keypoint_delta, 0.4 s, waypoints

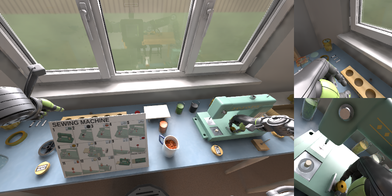R 521 554 332, 2 100 1, -12 0 99, 10, tips 15 29 125, 15 65 125, 6 45 63, -10 43 56, -22 42 51. L -365 313 276, 12 86 49, 97 0 -23, 2, tips 15 -34 124, 16 -60 125, 7 -43 74, -10 -40 66, -21 -39 59. Base. Camera 636, 0 67 74, 100 0 0

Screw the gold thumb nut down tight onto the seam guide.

R499500501494500509505500488t503515496i502486496m500500501r500500500l500500500 L500500500505500499496500501t501500500i500499500m500500500r500500500l500500500 B500500500
